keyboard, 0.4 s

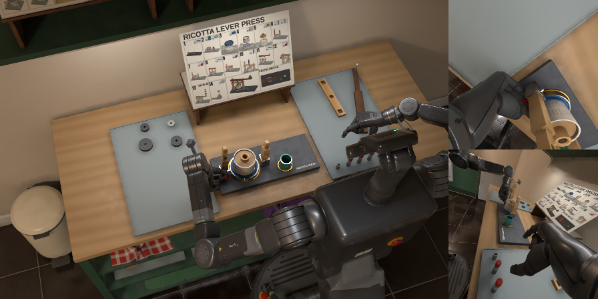R 499 1564 988, -35 92 -19, -93 -32 17, 48, tips 16 3 125, 15 89 126, 6 44 75, -10 40 66, -22 39 59. L 21 1654 875, 81 51 29, 49 -86 14, 6, tips 16 -32 124, 16 -61 126, 6 -45 63, -10 -43 56, -22 -42 51. Base. Camera 1708, 1 86 51, 100 -1 0

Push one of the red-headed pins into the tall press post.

R> d2 f19 s13 k15 e6 l3 x23 thumb 0 14 0 index 0 -15 0 L> a3 r2 s7 z10 thumb 0 7 0 index 0 -7 0 middle 0 0 3 ring 0 1 4 little -1 0 2
